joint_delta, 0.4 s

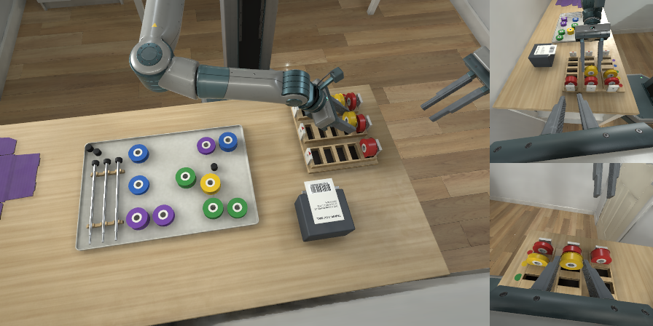R joints 76 21 -86 96 -89 44 -19, 610 142 70, 4 74 -67, 100 -6 0, 55. L joints 93 57 -92 79 -51 71 -67, 682 314 166, 9 -66 -74, -99 -12 -1, 28. Torso joints 650. Base. Camera 1021 -265 786, -42 10 -90, 20 98 2

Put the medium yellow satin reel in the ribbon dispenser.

R492499500495498494492490 B500500500
